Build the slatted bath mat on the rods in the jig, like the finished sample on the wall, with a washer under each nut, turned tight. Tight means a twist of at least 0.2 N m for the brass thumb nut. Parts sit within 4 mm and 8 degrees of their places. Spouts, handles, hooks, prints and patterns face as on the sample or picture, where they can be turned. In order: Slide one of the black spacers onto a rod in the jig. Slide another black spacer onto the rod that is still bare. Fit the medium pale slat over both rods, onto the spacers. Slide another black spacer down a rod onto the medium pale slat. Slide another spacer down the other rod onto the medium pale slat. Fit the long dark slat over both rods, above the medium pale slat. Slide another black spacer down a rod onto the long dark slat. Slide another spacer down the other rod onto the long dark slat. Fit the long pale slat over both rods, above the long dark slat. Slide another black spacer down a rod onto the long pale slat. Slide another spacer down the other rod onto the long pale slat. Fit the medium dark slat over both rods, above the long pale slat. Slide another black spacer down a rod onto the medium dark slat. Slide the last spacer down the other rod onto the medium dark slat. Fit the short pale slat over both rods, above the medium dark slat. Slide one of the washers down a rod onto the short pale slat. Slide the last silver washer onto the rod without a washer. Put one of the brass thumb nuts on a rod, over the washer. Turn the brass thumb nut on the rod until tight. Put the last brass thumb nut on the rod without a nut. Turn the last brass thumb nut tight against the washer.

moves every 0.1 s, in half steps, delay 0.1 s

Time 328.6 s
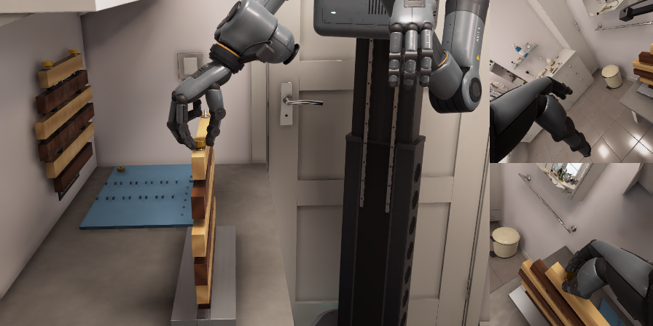C520 R482570476500600499403500475017t517529624i525562625m506564625r487541559e498536575 L568542478500600500523500597096t517513622i529394623m506393625r482393621e616564538

R502502504502540502500
Rr500501499
hold
hold
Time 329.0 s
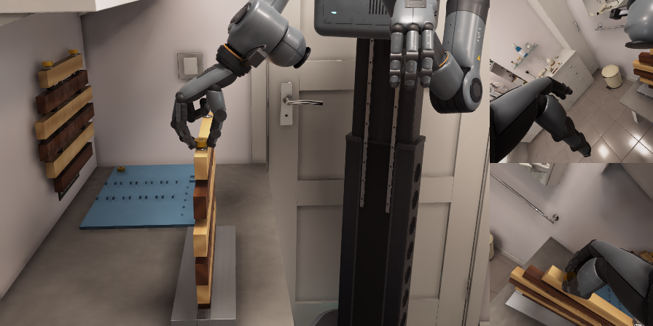C520 R482570476499600499400499499017t517529624i525562625m506563625r487542557e506531567 L568542478500600500523500597096t517513622i529394623m506393625r482393621e616564538

hold
hold
hold
hold
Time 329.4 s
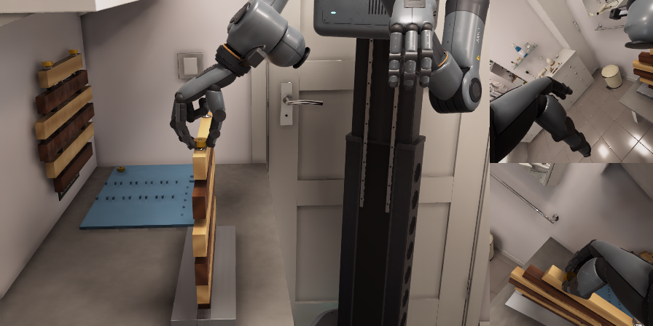C520 R482570476499600499400499499017t517529624i525562625m506563625r486542556e506531567 L568542478500600500523500597096t517513622i529394623m506393625r482393621e616564538

Rt501508498i500497499m500495498
R498504504502494498500t500501500i500499500m500499500
R498502504500470498500t500499500i500501500m500501500
R498502504500444500500t500499500i500502500m500502500
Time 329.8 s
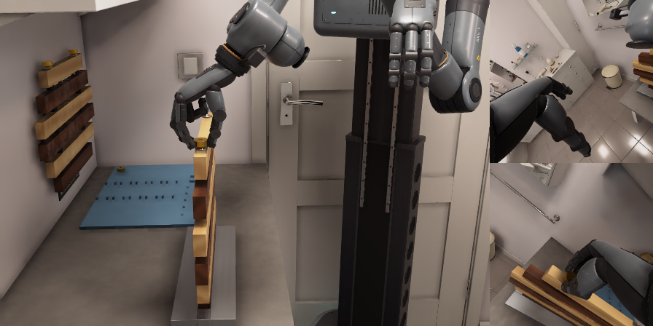C520 R482570476500600500400500494019t517527624i525562625m506564625r486542556e506532567 L568542478500600500523500597096t517513622i529394623m506393625r482393621e616564538

R498502504500418500500t500499500i500502500m500503500e435528562
R498502502500400500500t499498500i500502500m500503500
R498500502500392500500t499495500i501507500m500506500r500499503
R500498502500390500500t499497500i501506500m500504500r500499505
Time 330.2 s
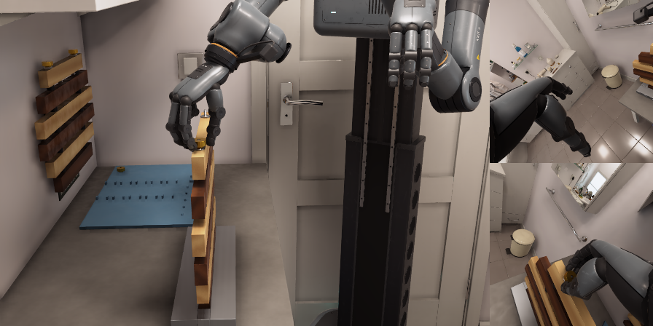C520 R482571476499600500424500436024t517525624i525565625m506567625r486542557e493537580 L568542478500600500523500597096t517513622i529394623m506393625r482393621e616564538

R502498500500390498500i500504500m500502500r500500506e444482547
R500498500498394498500t500507500i499494500m500496500r500499508
R498496500498408500500t500509499m500494499
R498496500498430500500t500508499i499493499
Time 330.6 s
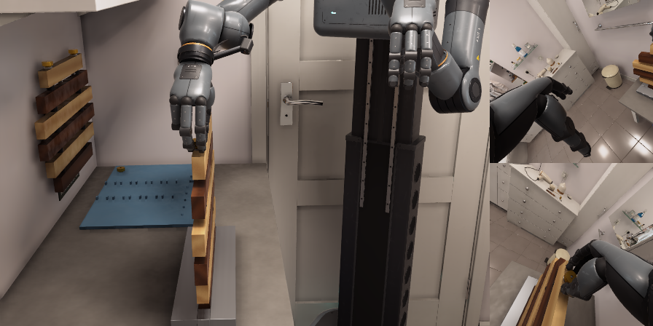C520 R482571477499600500493500400025t517526624i525567625m506568625r487541565e482534590 L568542478500600500523500597096t517513622i529394623m506393625r482393621e616564538

R500496500498462498500t500502499i499493499m500495500
Ri499494499m500498500
Rt500505499i500499500m500500499
R500498500500504500500t501512498i500498499m500499499r500500498
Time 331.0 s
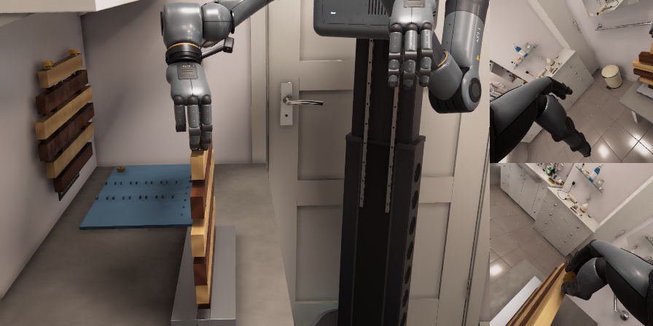C520 R482571477500600500517500402020t517526624i525562625m506564625r487540567e480531589 L568542478500600500523500597096t517513622i529394623m506393625r482393621e616564538

R500498500500528500500t501517495i500496498m500496498r500500497
R500498498500556500500i500495498
R502498498500582500500t501515496i499494498m500494498r500500497
R504498498500600500500m500493498r500500497
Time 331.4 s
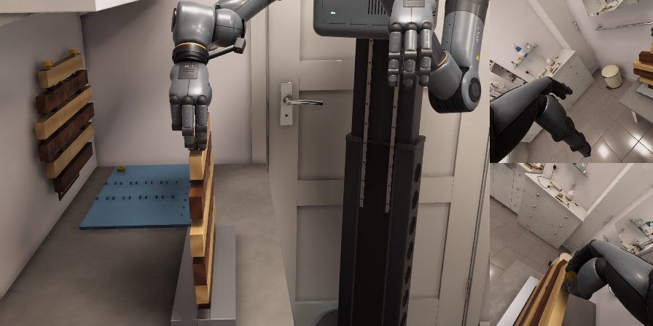C520 R481571477500600500488500401017t516530623i525562624m506565624r487540564e481533590 L568542478500600500523500597096t517513622i529394623m506393625r482393621e616564538

R504498498500608500500t503513497r500500497
R502498498500610500500r500500497
R500500500502610502500e564492432
R500500502502606502500r500501497
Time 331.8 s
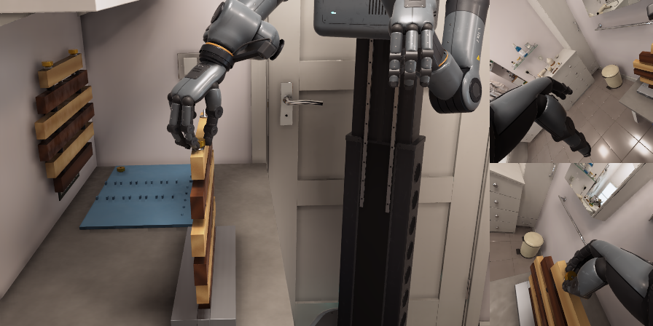C520 R482571476501600500420501440017t517530624i525562624m506565624r487541560e490538583 L568542478500600500523500597096t517513622i529394623m506393625r482393621e616564538

R500500502500590502500
R502500504500570502500t501510497i500495498m500495498
R502500504502540502500t500503499i500498499m500498499r500499501
R500500504502508500500t500499500i500501500m500501500
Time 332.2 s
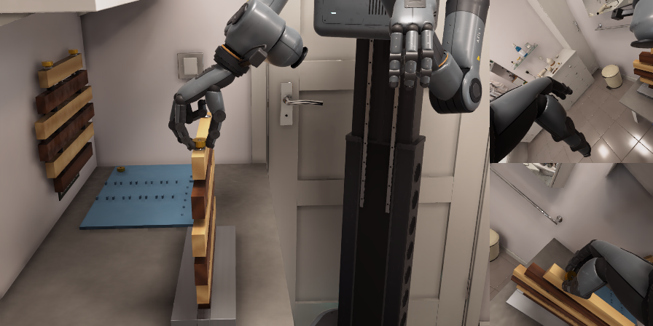C520 R482570476500600499400500497018t517529624i525563624m506565624r487541558e504533569 L568542478500600500523500597096t517513622i529394623m506393625r482393621e616564538

R498498504500472500500t500499500i500502500m500502500
R498498504500444500500t500499500i500502500m500502500r500500501e450526547
R498498502498420500500t500498500i500502500m500503500
R498500502498400500500t500495500i500504500m500505500r500500502
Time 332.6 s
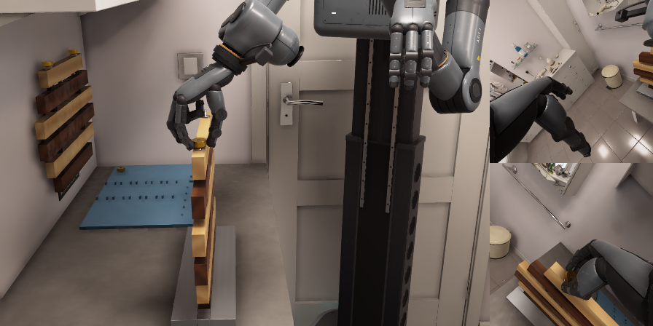C520 R482570476500600500405500470023t517527624i525566624m506567624r487540559e500535572 L568542478500600500523500597096t517513622i529394623m506393625r482393621e616564538

R500498502500392500500i500505500r500500504e432508571
R500498500500392500500i500503500m500501500r500500505
R500498500500392498500t500500499r500500504
R500498500498394498500t500505499i500498500m500498500r500500503
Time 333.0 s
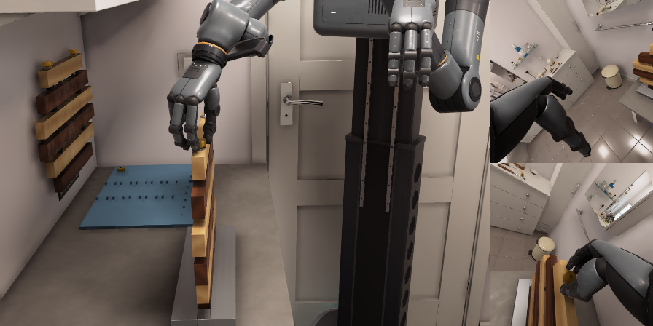C520 R482571477499600501456500410031t517523624i526570624m506571624r487540564e486537587 L568542478500600500523500597096t517513622i529394623m506393625r482393621e616564538

R500498500498410498500t500506500i500496500m500496500r500500502
R500498498498430498500t499504500i500496500
R500496498498462498500t499503500i500496500m500496500
Rt500498500i500496500m500496500
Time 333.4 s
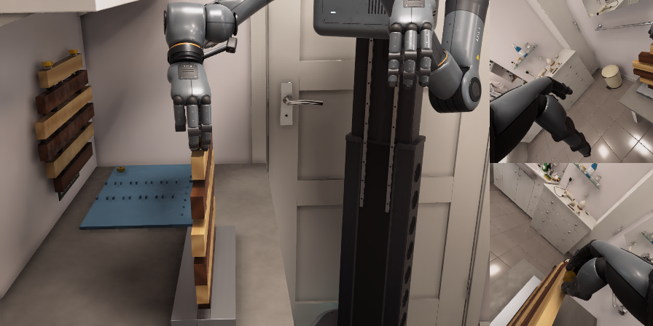C520 R482571477499600500516500401023t517527624i525566624m506567624r487540566e480531589 L568542478500600500523500597096t517513622i529394623m506393625r482393621e616564538

Ri500496500m500496500
R500500498500506500500t500499500i500495500m500496500
R500500500500528500500i500495500m500495500
R500500500502556500500t500502500i500499500m500501500
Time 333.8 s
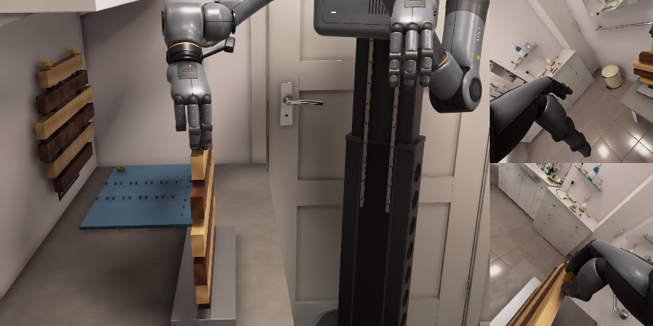C520 R482570476500600499513499401021t517524624i525561625m506563625r487540567e480531589 L568542478500600500523500597096t517513622i529394623m506393625r482393621e616564538

R500502502502582500500t500507499i500499499m500498499r500500499
R502502502500600500500t501512497i500497498m500496497r500500497
R500500500500608500500t501513496i500495498m500493497e541516464
R500502502500610500500t501510497m500492497r500500497
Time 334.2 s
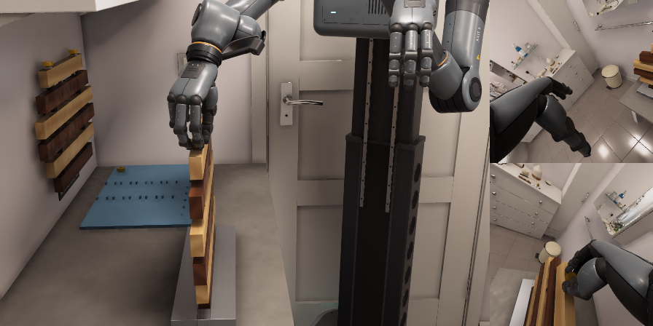C520 R482571476501600500451500413017t517529623i525560624m506565625r487540565e484536588 L568542478500600500523500597096t517513622i529394623m506393625r482393621e616564538

R500500502502610502500i500494498m500490497r500500497
R500500504502606502500t500509498r500500497
R501500506502590502500m500491497r500500497
R501502508502570500500r500500497
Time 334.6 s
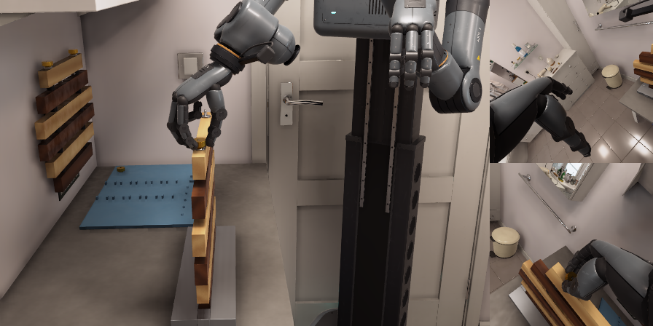C520 R482570475500600499403500475016t518529623i525560624m506564625r487540561e498535575 L568542478500600500523500597096t517513622i529394623m506393625r482393621e616564538

R501502508502540500500
Rt499511497i500496499m500493498r500501498
hold
hold
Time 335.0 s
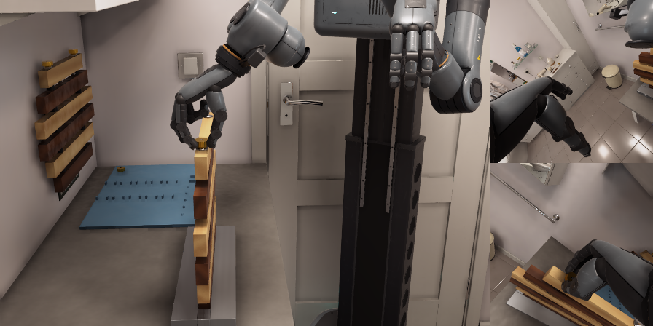C520 R482570475500600499400500499016t518529623i525559624m506564625r487541558e506531567 L568543478500600500523500597096t517513622i529394623m506393625r482393621e616564538

Rr500501499
hold
R500498504500500500500
hold
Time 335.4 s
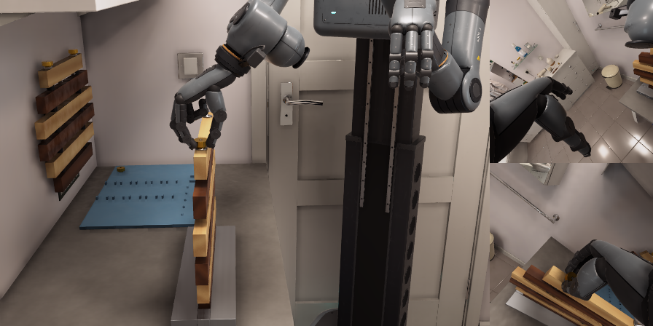C520 R482570475500600499400500499016t518529623i525559624m506564625r487542557e506531567 L568543478500600500523500597096t517513622i529394623m506393625r482393621e616564538

hold
hold
R500498502500500500500
hold
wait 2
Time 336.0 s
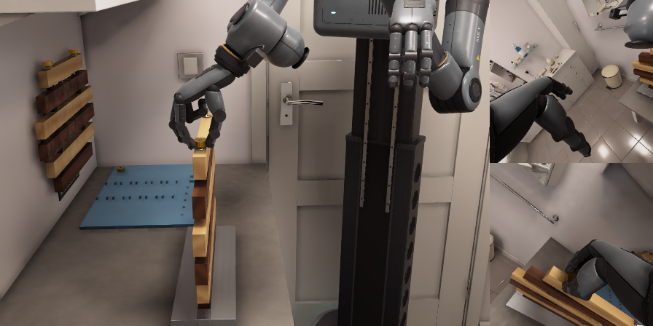C520 R481570475499600499400499499016t517529623i525559624m506564625r487542557e506531567 L568542478500600500523500597096t517513622i529394623m506393625r482393621e616564538

R500498502
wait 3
R503500506t499509498m500494498
R503502508502494500500t500503499i500499499m500498499
R501502506502474500500t500499500i500501500m500501500
R499502506500450500500i500501500
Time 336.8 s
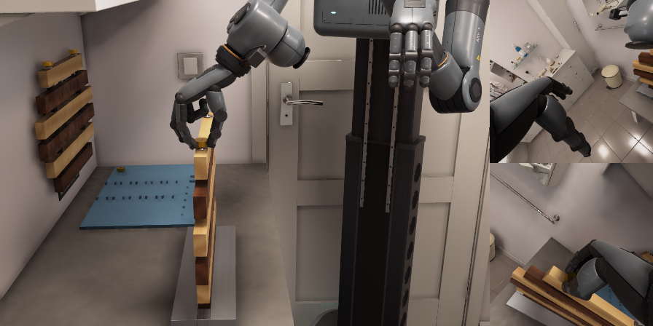C520 R482570475499600499400499497017t518528623i525560624m506564625r487542557e506531567 L568542478500600500523500597096t517513622i529394623m506393625r482393621e616564538

R497500506500426498500t499498500i500502500m500502500
R496500504500410498500t499498500i500502500m500503500
R498500502500404500500t499496500i500505500m500505500r500500501e434512566
R500500500500404500500t499500500i500502500m500496500r500498510
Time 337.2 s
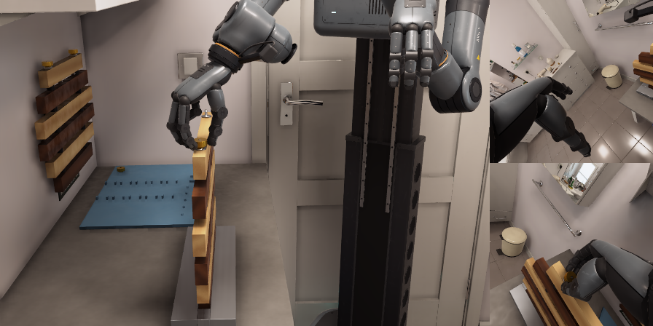C520 R482570476500600500415500448023t518526623i525564624m506566625r487542557e495538579 L568542478500600500523500597096t517513622i529394623m506393625r482393621e616564538

R502500500498418500500
R502498500498436500500t500501500i500501500
R500498500500464498500m500494499
R500498500500488498500t500504499i500499500m500498499
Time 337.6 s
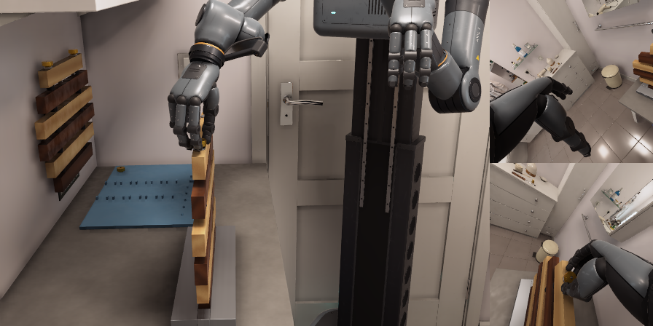C520 R482571476499600500460500408023t517525623i525566624m506563625r487540566e485537588 L568542478500600500523500597096t517513622i529394623m506393625r482393621e616564538

Rt500509498i500497499m500497498r500500498
Rt500511498i500496499m500497498r500500497
R502498500498506500500
R502498498500528500500t501510498i500498500m500495498r500500497
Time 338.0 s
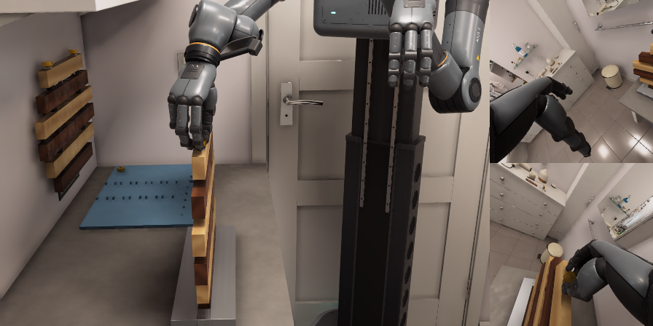C520 R482571477500600500465500406020t517527623i525564624m506563624r487540565e484537589 L568542478500600500523500597096t517513622i529394623m506393625r482393621e616564538

R502500498500554500500t501511498i500497500m500494498r500500497
R502500498500582500500t502511497i500496499m500493497r500500497
R502500498502600500500r500500497e553494441
R502502498502608500500
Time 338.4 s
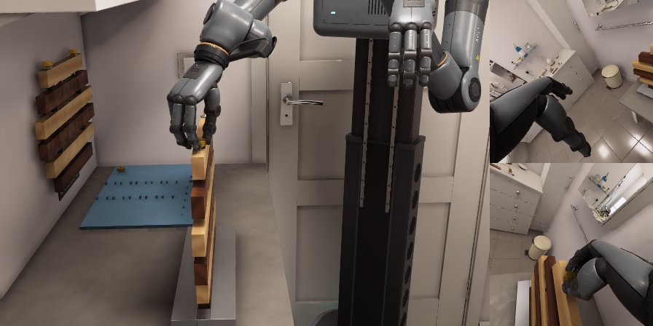C520 R482571477500600500433500426019t516528623i525564624m506563625r487540561e490539584 L568542478500600499523500597096t517513622i529394623m506393625r482393621e616564538

R502502498500606502500r500501497
R504500500500590502500
R502500500502570502500
R502502500502540502500r500501499
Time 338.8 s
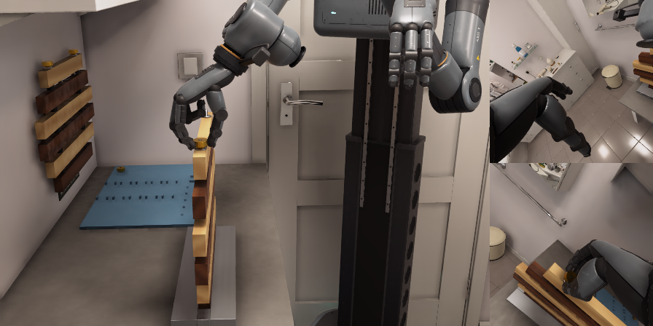C520 R482570476500600499400500492019t516527623i525563624m506563624r487541558e504533569 L568542478500600499523500597096t517513622i529394623m506393625r482393621e616564538

hold
hold
hold
hold
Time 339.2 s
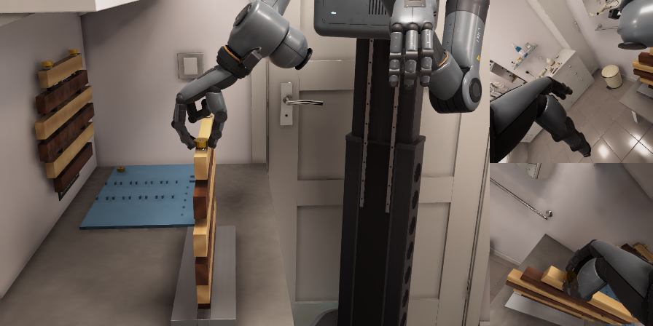C520 R482570476499600500400499510019t516528623i525563624m506563624r487542557e509529565 L568542478500600499523500597096t517513622i529394623m506393625r482393621e616564538

hold
R500500500t501506499i500499500m500497499
R498500500500496498500t500499500i500499500m500499500
R498500500500472498500i500501500m500501500
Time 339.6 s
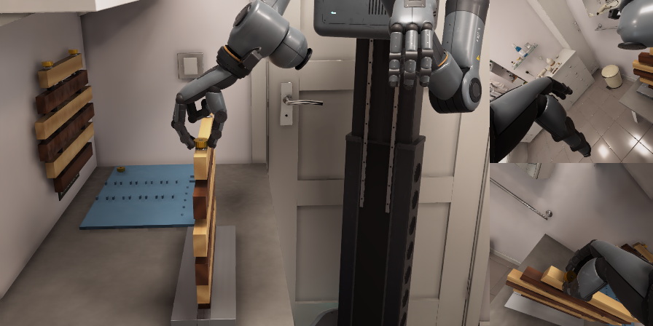C520 R482570476500600500400500509020t516527623i525564624m506564624r487542557e509529565 L568542478500600500523500597096t517513622i529394623m506393625r482393621e616564538

R498500500500444500500t500499500i500502500m500502500e448532545
R498498500498420500500t500499500i500503500m500503500
R498498500498402500500t500498500
R500498502500394500500i500501500
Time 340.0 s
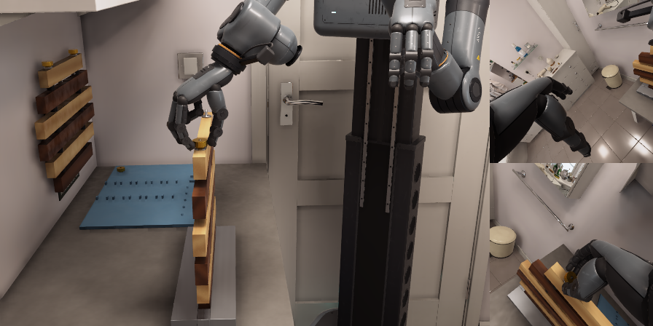C520 R482570476500600500408500462024t516525623i525566624m506567625r487542557e499535574 L568542478500600500523500597096t517513622i529394623m506393625r482393621e616564538

R500498502500396500500t501503501i500500501m500497500r500498510e436504564
R500498500498410500500t501505501i500498501m500495500
R500498498498432498500t501505500i500497500m500495500
R500498498498462498500t500501500i500495500m500500499
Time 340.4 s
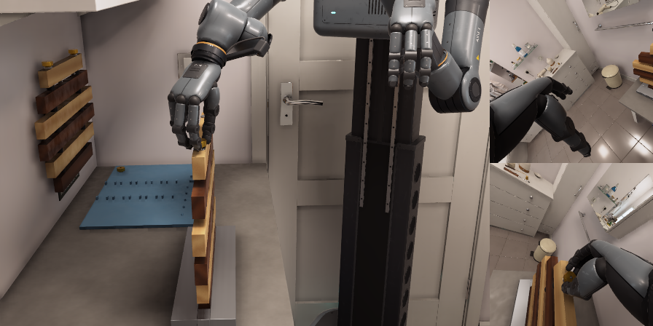C520 R482570476499600500456500410022t517527624i525566625m506564625r487540566e486537587 L568542478500600500523500597096t517513622i529394623m506393625r482393621e616564538

Ri500495500m500501499
Ri500496500
R500500500i500495500
Rt500505499i500499500
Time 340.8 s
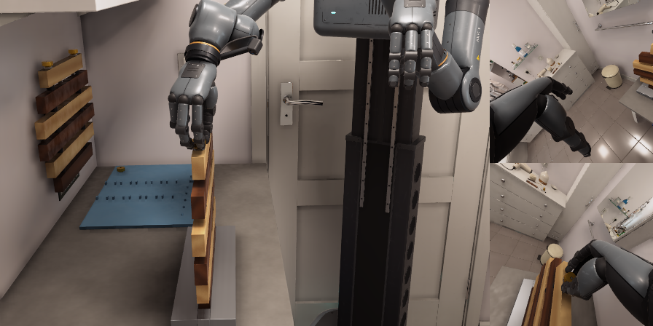C520 R482570476500600499466499406020t517526624i525561625m506565624r487540567e484537589 L568542478500600500523500597096t517513622i529394623m506393625r482393621e616564538

Rt501509498i500498499m500498499r500500498
Rr500500497
R498500500502500500500i500497498m500497499r500500497
R498500500t501509498i500496499r500500497
Rt501510498i500495499m500496499r500500497
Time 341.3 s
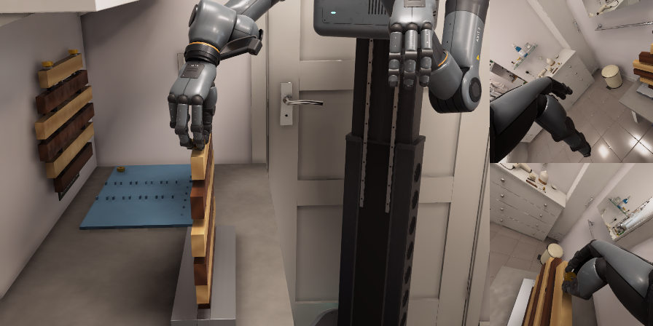C520 R482570476500600500466500406018t517528624i525561625m506565624r487540564e484537589 L568542478500600500523500597096t517513622i529394623m506393625r482393621e616564538

Rr500500497
Rr500500497
R500500500500514500500r500500497
R500500500500540500500
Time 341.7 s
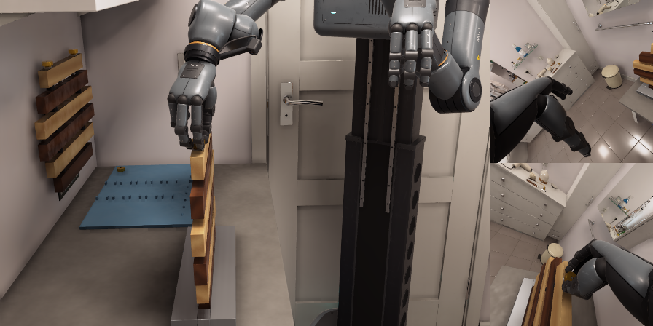C520 R482570476500600500466500406018t517529624i525561625m506565624r487540561e484537589 L568542478500600500523500597096t517513622i529394623m506393625r482393621e616564538

R500502500500568500500r500501498
R502502500500592500500
R502502502502604500500t502511497i500494498m500494498e558490436
R500502502502608500500t502512497i499493498r500501499
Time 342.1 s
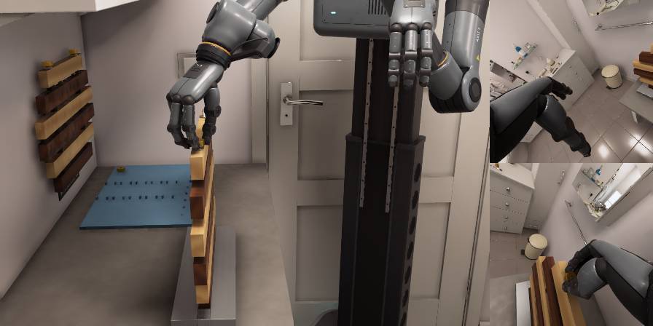C520 R482570476500600499426500432018t516529624i525561625m506565624r487541558e491538583 L568542478500600500523500597096t517513622i529394623m506393625r482393621e616564538

R500502502502598502500t502513497
R502502504502582502500r500501499
R501502506502556500500m500493498r500501499
R501502506502524500500t504513496
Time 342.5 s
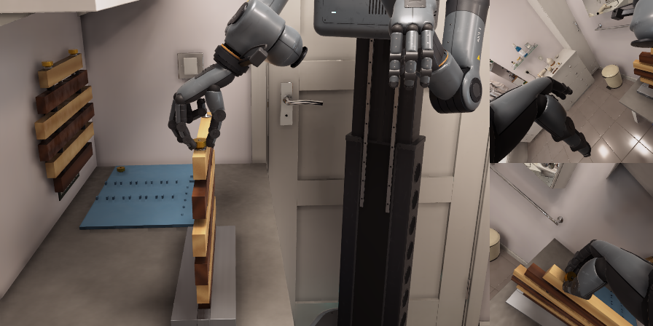C520 R481570476500600499400500499017t515529624i525560625m506565624r487542557e506532567 L568542478500600500523500597096t517513622i529394623m506393625r482393621e616564538

hold
hold
hold
R500502500500488500500t501507499i500497499m500497499
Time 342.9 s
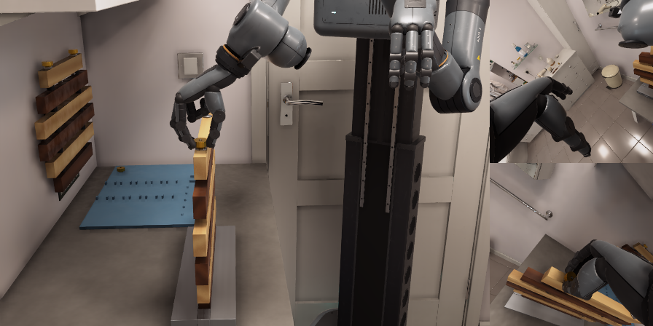C520 R481570476499600500400499510017t516528624i525560625m506565624r486543556e509529565 L568542478500600500523500597096t517513622i529394623m506393625r482393621e616564538

R500502498500476500500t499500500i500499500m500501500
R498502498500468498500t500499500i500501500
R498502498500458498500t500499500i500502500m500502500
R498502500500444500500t500498500i500502500m500502500e450526545
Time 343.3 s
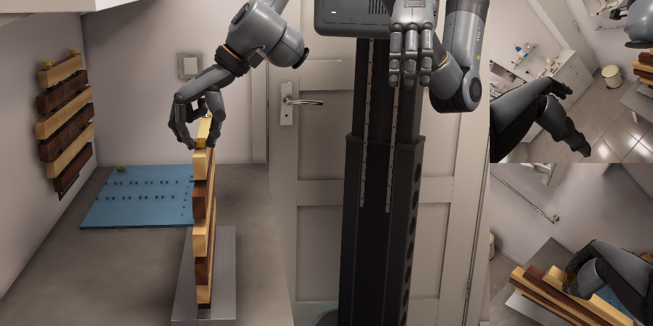C520 R481570475500600500400500495020t516527624i525561625m506565624r486543556e506532568 L568542478500600500523500597096t517513622i529394623m506393625r482393621e616564538

R498500500500436500500t500497500i500503500m500503500
R498498502500442500500t500493500i501510500m500507500r500499504
R498498502498454500500t501493500m500505500r500497506
R496498504498474498500t501496500r500498507
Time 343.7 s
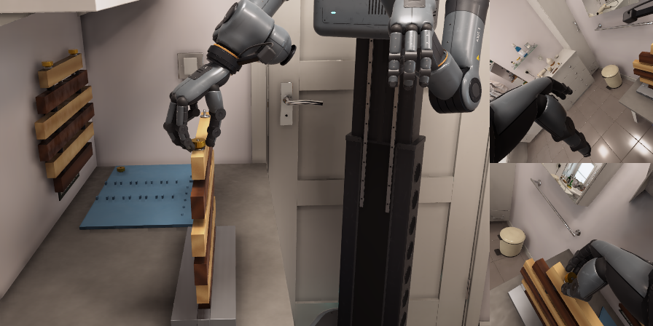C520 R481571476499600500412500453028t516523624i525566625m506569624r486542557e496537577 L568542478500600500523500597096t517513622i529394623m506393625r482393621e616564538

R495500507500490498500t501500500r500499506
Rt500502500r500500504
R498500502r500500503
hold
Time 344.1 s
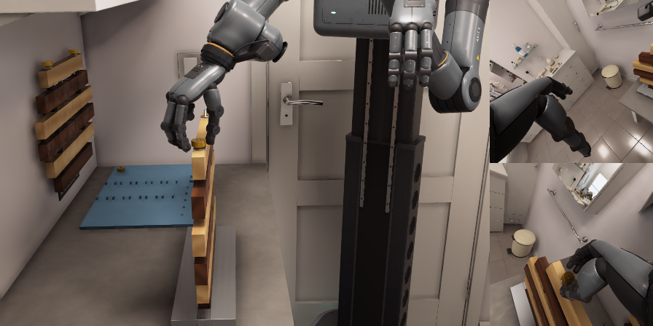C520 R480571477500600500418500442035t517520624i526572625m506572624r487540565e493538581 L568542478500600500523500597096t517513622i529394623m506393625r482393621e616564538

hold
hold
hold
hold
R502500498
